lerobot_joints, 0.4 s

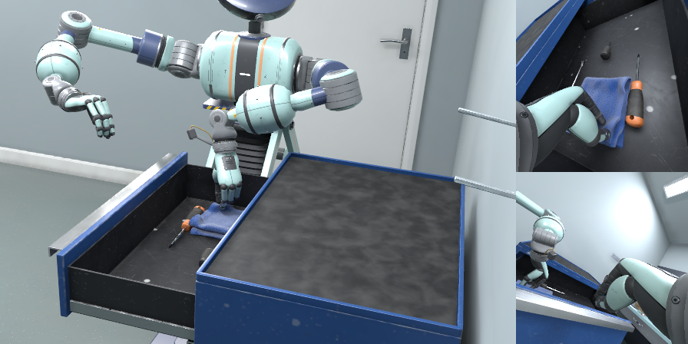R joints 127 61 -142 98 -151 -39 -114, 574 -217 227, 30 64 -71, 31 64 70, 0, tips 15 41 124, 22 51 126, 4 50 125, -12 51 122. L joints 102 23 -112 110 75 -84 129, 486 63 44, -19 -15 -97, -75 -62 24, 2, tips 15 -34 124, 16 -60 125, 7 -42 70, -10 -41 63. Torso joints 322. Camera 1979 574 779, -89 -25 -38, -29 96 6
{"right_j1.pos": 126.6, "right_j2.pos": 61.0, "right_j3.pos": -142.2, "right_j4.pos": 98.2, "right_j5.pos": -151.2, "right_j6.pos": -38.5, "right_j7.pos": -114.1, "right_grip.pos": 0, "right_thumb_x.pos": 14.9, "right_thumb_y.pos": 41.3, "right_thumb_z.pos": 124.3, "right_index_x.pos": 21.5, "right_index_y.pos": 51.3, "right_index_z.pos": 125.7, "right_middle_x.pos": 4.4, "right_middle_y.pos": 49.6, "right_middle_z.pos": 125.1, "right_ring_x.pos": -12.3, "right_ring_y.pos": 50.9, "right_ring_z.pos": 121.9, "left_j1.pos": 101.7, "left_j2.pos": 22.5, "left_j3.pos": -111.7, "left_j4.pos": 110.4, "left_j5.pos": 75.1, "left_j6.pos": -84.2, "left_j7.pos": 129.0, "left_grip.pos": 2, "left_thumb_x.pos": 15.0, "left_thumb_y.pos": -34.0, "left_thumb_z.pos": 124.1, "left_index_x.pos": 15.6, "left_index_y.pos": -59.6, "left_index_z.pos": 125.1, "left_middle_x.pos": 6.8, "left_middle_y.pos": -42.3, "left_middle_z.pos": 70.4, "left_ring_x.pos": -10.3, "left_ring_y.pos": -41.2, "left_ring_z.pos": 63.3, "t1.pos": 321.8}

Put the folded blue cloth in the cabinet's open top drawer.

{"right_j1.pos": 126.6, "right_j2.pos": 61.0, "right_j3.pos": -142.2, "right_j4.pos": 98.2, "right_j5.pos": -151.2, "right_j6.pos": -38.5, "right_j7.pos": -114.1, "right_grip.pos": 0, "right_thumb_x.pos": 15.0, "right_thumb_y.pos": 45.1, "right_thumb_z.pos": 123.1, "right_index_x.pos": 20.3, "right_index_y.pos": 48.2, "right_index_z.pos": 123.9, "right_middle_x.pos": 4.5, "right_middle_y.pos": 49.6, "right_middle_z.pos": 124.5, "right_ring_x.pos": -12.3, "right_ring_y.pos": 51.7, "right_ring_z.pos": 121.9, "left_j1.pos": 102.6, "left_j2.pos": 22.1, "left_j3.pos": -111.1, "left_j4.pos": 111.4, "left_j5.pos": 75.6, "left_j6.pos": -85.5, "left_j7.pos": 130.1, "left_grip.pos": 18, "left_thumb_x.pos": 15.0, "left_thumb_y.pos": -23.6, "left_thumb_z.pos": 124.6, "left_index_x.pos": 15.0, "left_index_y.pos": -69.9, "left_index_z.pos": 125.6, "left_middle_x.pos": 6.4, "left_middle_y.pos": -44.0, "left_middle_z.pos": 74.5, "left_ring_x.pos": -10.3, "left_ring_y.pos": -40.4, "left_ring_z.pos": 65.8, "t1.pos": 321.8}
